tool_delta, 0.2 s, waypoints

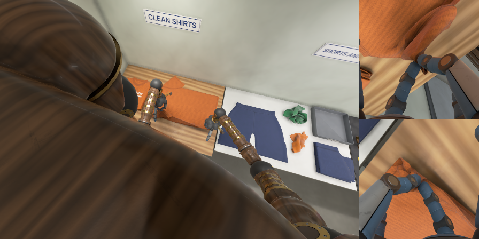R 272 1058 294, -3 100 -9, -96 0 28, 0, tips 0 -9 179, 116 0 177, 0 10 179, -116 0 177. L -174 967 440, -5 98 -20, 96 -1 -28, 0, tips 0 10 179, 129 0 171, 0 -10 181, -116 0 177. Base. Head 38 70. Camera 1937, 0 94 33, 100 0 0

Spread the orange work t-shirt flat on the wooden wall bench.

R492499499501502500500t500524483i500500500m500466474r500500500 L519499498500494500500t500476484i501500499m500537471r500500500
